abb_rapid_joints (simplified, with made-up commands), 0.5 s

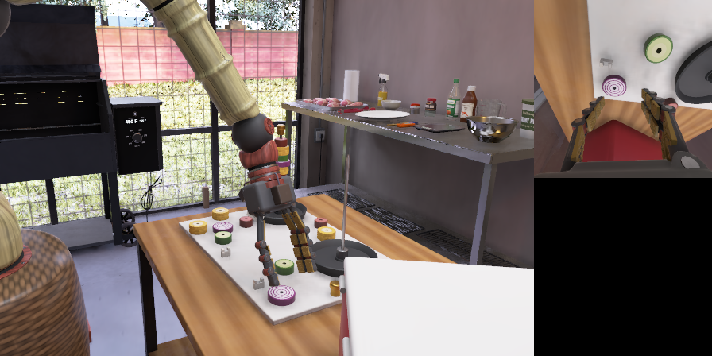R joints 8 14 35 99 -47 33 112, 553 -186 69, 7 -41 -91, 98 18 -1, 75. Torso joints 304. Camera 117 -834 487, 49 82 -29, 86 -51 1
MoveAbsJ [8.2,14.0,35.1,99.1,-47.3,32.9,112.3], v10, fine, tool0;
g_MoveTo 75.3;
Set_torso [304.2];

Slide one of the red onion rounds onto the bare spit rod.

MoveAbsJ [8.7,12.5,37.3,100.5,-49.9,31.4,114.8], v50, fine, tool0;
